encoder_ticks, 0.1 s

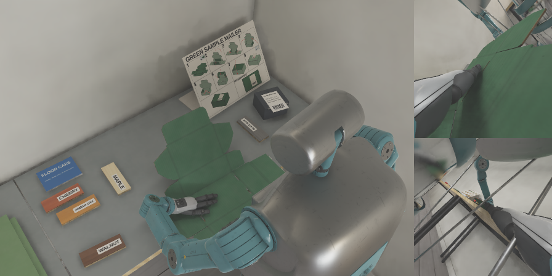R joints -18 23 -43 69 -2 45 2, 184 -66 714, 46 53 -71, 46 54 71, 29, tips 56 104 75, 27 143 97, 4 153 102. L joints 30 12 -23 53 77 -79 -112, 428 103 777, 7 -32 -94, 28 92 -29, 31, tips 55 -104 73, 26 -146 94, 4 -155 99. Torso joints 388. Base. Camera -261 593 2181, 51 -41 -75, -62 -79 1
1841,2315,1561,2836,2020,2555,2073,29,56,104,75,27,143,97,4,153,102,2388,2189,1787,2654,2927,1150,773,31,55,-104,73,26,-146,94,4,-155,99,388,0,0,2048

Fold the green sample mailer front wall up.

1866,2301,1555,2838,2017,2526,2082,29,55,104,74,27,144,97,4,153,102,2386,2188,1779,2654,2909,1164,778,29,56,-103,74,27,-141,99,4,-153,102,388,0,0,2048
